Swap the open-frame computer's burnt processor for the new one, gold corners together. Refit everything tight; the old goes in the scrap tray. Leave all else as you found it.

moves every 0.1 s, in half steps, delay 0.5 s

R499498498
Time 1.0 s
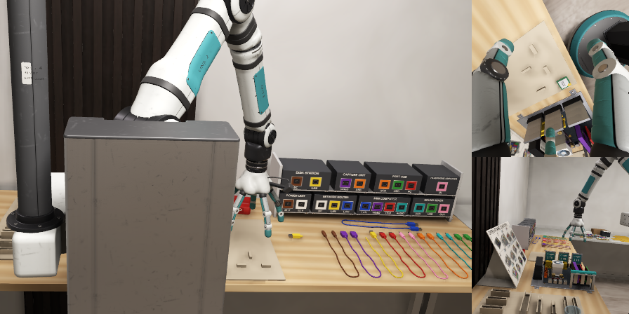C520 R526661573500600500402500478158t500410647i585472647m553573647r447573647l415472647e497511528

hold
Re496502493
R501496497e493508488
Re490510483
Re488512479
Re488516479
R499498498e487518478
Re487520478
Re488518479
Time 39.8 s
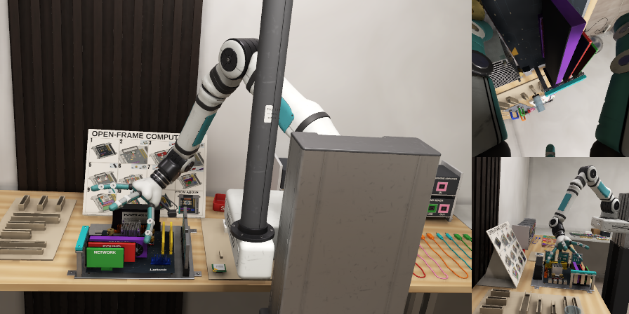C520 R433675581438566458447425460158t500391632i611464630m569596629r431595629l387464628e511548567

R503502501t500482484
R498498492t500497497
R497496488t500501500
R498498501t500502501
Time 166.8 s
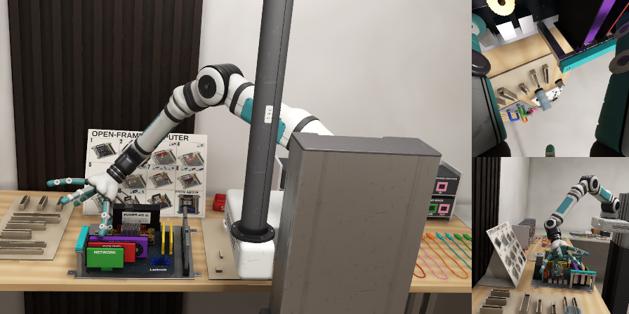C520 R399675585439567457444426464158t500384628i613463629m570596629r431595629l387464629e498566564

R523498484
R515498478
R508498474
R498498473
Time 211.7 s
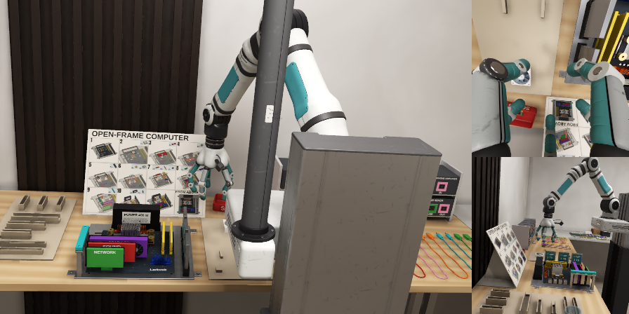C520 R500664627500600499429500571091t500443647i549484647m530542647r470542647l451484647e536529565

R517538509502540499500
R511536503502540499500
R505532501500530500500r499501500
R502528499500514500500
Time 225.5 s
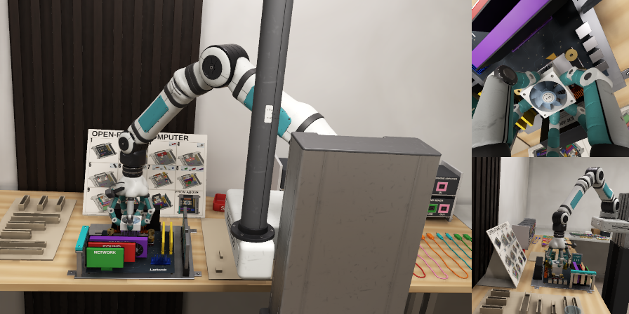C520 R437683598500600497487503599053t500461646i534489645m512530643r488530644l465489645e500552557

Rt500500499m500499499r500499499l500500499
R502494499t500499500i500500499m500500499r500500499
R502470499t500495500i504498500m503503500r497503500l496498500
R503444498t500490500i510496500m511508501r489508501l491497501
R503432494t500489500i513495500m516510502r484510502l487495501
R505432488t500489500i513496501m515510502r485510502l487496501
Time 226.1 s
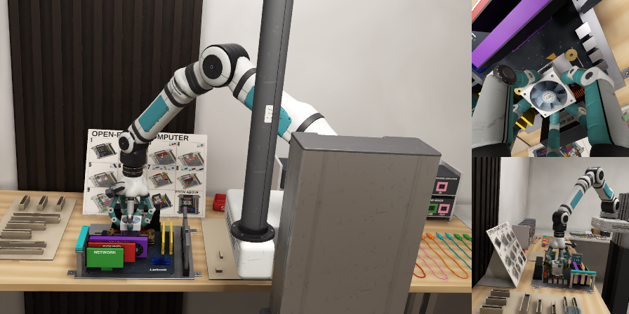C520 R437683598500600497487503599058t500459646i537488646m514533644r486533644l463488646e500552557

R505428474t500491500i511497500m511508501r489508501l490497500
R509424455t500495500
R510424441i504499500
R511430440r498501500l498499500
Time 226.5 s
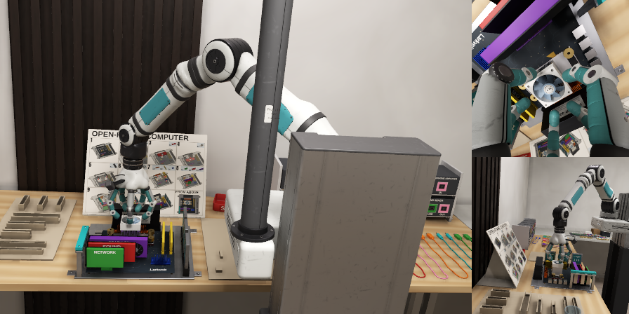C520 R437674597500600497487503599077t500450646i544485646m522539645r478539645l455486646e503546555

R508456463
R505484488
hold
hold
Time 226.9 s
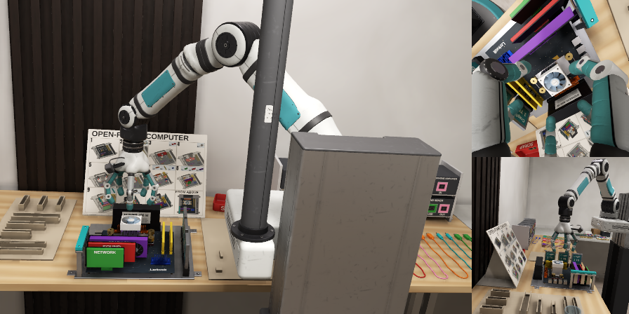C520 R438658589500600497487503599098t500442646i555482646m533546646r467546646l446483646e508534547

hold
hold
hold
hold
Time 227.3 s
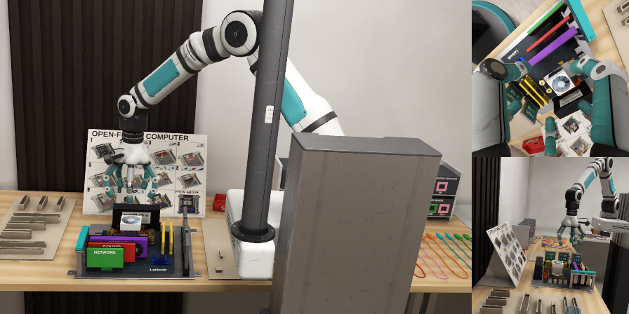C520 R439652584500600497487503599099t500442646i555482646m533546646r466546646l445482646e511530544

hold
hold
hold
hold
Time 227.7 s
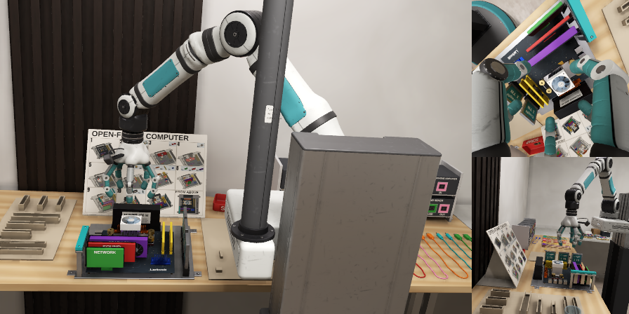C520 R439652584500600497487503599099t500442646i555482646m533546646r466546646l445482646e511531544

hold
hold
hold
hold
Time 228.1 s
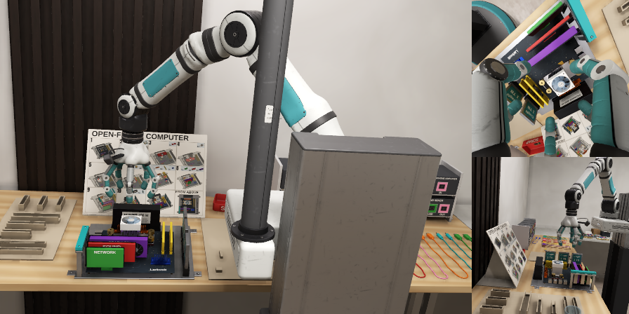C520 R439652584500600497487503599099t500442646i555482646m533546646r466546646l445482646e511531544

done
